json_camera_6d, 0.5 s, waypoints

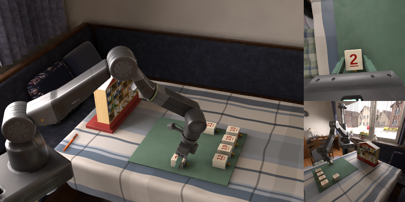R 119 251 1701, -23 77 60, 41 -49 77, 55. Base. Camera 1134, -5 -85 -52
{"arm": {"position": [0.119, 0.251, 1.701], "rotation": [-0.884, -0.422, 0.201, 0.408, -0.486, 0.773], "gripper": 0.055}, "base": [0.000, 0.000, 0.000]}

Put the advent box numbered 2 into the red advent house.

{"arm": {"position": [0.133, 0.257, 1.696], "rotation": [-0.771, -0.637, -0.002, 0.405, -0.492, 0.771], "gripper": 0.055}, "base": [0.000, 0.000, 0.000]}
